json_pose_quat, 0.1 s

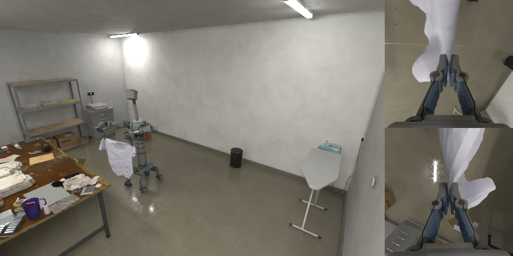R 438 -315 987, -37 1 -93, 93 0 -37, 2. L 439 275 997, -37 0 -93, -93 0 37, 2. Base. Camera 2297 2288 2205, -82 -46 -34, -49 87 0
{"right": {"position": [0.438, -0.315, 0.987], "rotation": [0.136, -0.695, -0.694, 0.130], "gripper": 0.002}, "left": {"position": [0.439, 0.275, 0.997], "rotation": [0.131, 0.694, -0.695, -0.133], "gripper": 0.002}, "base": [0.000, 0.000, 0.000]}

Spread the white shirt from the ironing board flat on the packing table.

{"right": {"position": [0.438, -0.310, 0.989], "rotation": [0.133, -0.695, -0.694, 0.135]}, "left": {"position": [0.439, 0.282, 0.995], "rotation": [0.133, 0.694, -0.695, -0.131]}, "base": [0.004, -0.005, -0.005]}
